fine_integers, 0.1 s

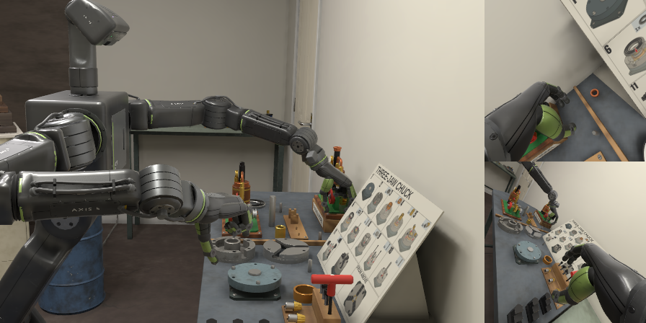R 363 -336 201, 28 30 -91, 61 68 41, 66, tips 15 6 124, 24 87 125, 7 87 125, -10 40 66, -21 39 59. L 682 215 101, 1 0 -100, -100 9 -1, 42, tips 15 -18 124, 24 -75 125, 7 -75 125, -10 -40 66, -21 -39 60. Base. Camera 354 -1243 546, 3 98 -21, 100 -3 3
36319,-33581,20084,10506,27359,5879,6632,1500,589,12433,2399,8709,12516,683,8733,12504,-993,4036,6563,-2120,3934,5950,68229,21468,10083,-21168,23173,-67,4192,1471,-1820,12423,2373,-7519,12518,665,-7506,12543,-993,-4024,6577,-2122,-3904,5972,0,0,0

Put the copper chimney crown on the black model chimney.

36310,-33581,20082,10501,27358,5885,6622,1497,617,12434,2401,8790,12510,679,8749,12506,-996,4039,6578,-2164,3924,5889,70634,17377,8010,-20177,24035,-26,4217,1481,-1803,12424,2370,-7551,12513,662,-7511,12540,-996,-4028,6593,-2078,-3882,5918,-1,20,1
